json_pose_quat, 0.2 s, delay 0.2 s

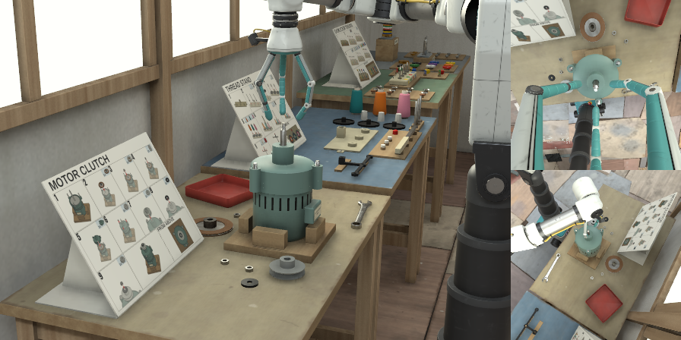R 480 -196 322, 0 0 -100, -66 -75 0, 64, tips 0 -38 199, 33 19 199, -33 19 199. Base. Camera 59 1417 696, 28 -91 -29, -96 -29 1
{"arm": {"position": [0.480, -0.196, 0.322], "rotation": [0.001, -0.936, 0.351, 0.002], "gripper": 0.064, "thumb": [0.000, -0.038, 0.199], "index": [0.033, 0.019, 0.199], "middle": [-0.033, 0.019, 0.199]}, "base": [0.000, 0.000, 0.000]}

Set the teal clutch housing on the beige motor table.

{"arm": {"position": [0.480, -0.196, 0.275], "rotation": [0.002, -0.936, 0.351, 0.003], "thumb": [0.000, -0.039, 0.199], "middle": [-0.034, 0.020, 0.199]}}
